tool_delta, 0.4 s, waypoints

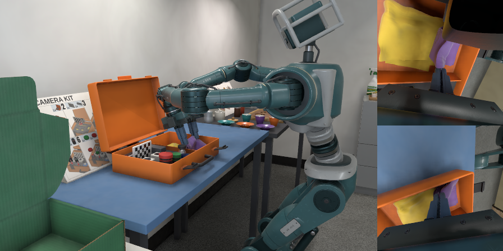R 33 345 1370, 25 94 -25, 84 -34 -43, 3. L -12 346 1278, 35 93 -10, 83 -36 -43, 2. Base. Camera 417, 0 21 98, 100 -1 0

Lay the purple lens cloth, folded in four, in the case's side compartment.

R500494501500500501501 L500495501500500500501 B500500500
